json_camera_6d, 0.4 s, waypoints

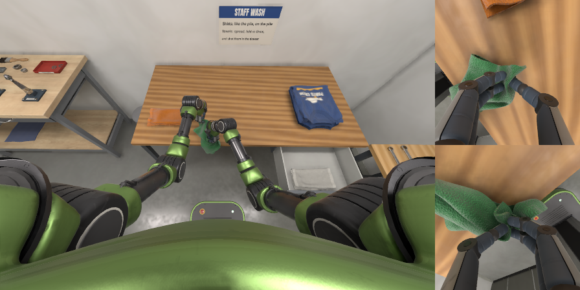R -44 -41 918, -17 45 88, 72 67 -20, 0, tips 0 -7 142, 12 8 144, -12 9 145. L -101 -168 959, 0 45 89, 42 -81 41, 5, tips 0 11 145, 12 -10 146, -12 -12 146. Base. Head 0 63. Camera 1663, 0 -45 -89
{"right": {"position": [-0.044, -0.041, 0.918], "rotation": [0.677, -0.592, 0.437, 0.715, 0.669, -0.202], "gripper": 0.000, "thumb": [0.000, -0.007, 0.142], "index": [0.012, 0.008, 0.144], "middle": [-0.012, 0.009, 0.145]}, "left": {"position": [-0.101, -0.168, 0.959], "rotation": [-0.906, -0.378, 0.188, 0.422, -0.810, 0.408], "gripper": 0.005, "thumb": [0.000, 0.011, 0.145], "index": [0.012, -0.010, 0.146], "middle": [-0.012, -0.012, 0.146]}, "base": [0.000, 0.000, 0.000], "head": [-0.002, 1.099]}

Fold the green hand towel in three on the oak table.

{"right": {"position": [-0.046, -0.033, 0.929], "rotation": [0.676, -0.594, 0.435, 0.716, 0.669, -0.200], "gripper": 0.000, "thumb": [0.000, 0.009, 0.133], "index": [0.012, -0.005, 0.138], "middle": [-0.012, -0.007, 0.138]}, "left": {"position": [-0.101, -0.169, 0.960], "rotation": [-0.907, -0.378, 0.188, 0.422, -0.810, 0.408], "gripper": 0.001, "thumb": [0.000, 0.010, 0.144], "index": [0.012, -0.008, 0.145], "middle": [-0.012, -0.009, 0.145]}, "base": [0.000, 0.000, 0.000], "head": [-0.002, 1.099]}
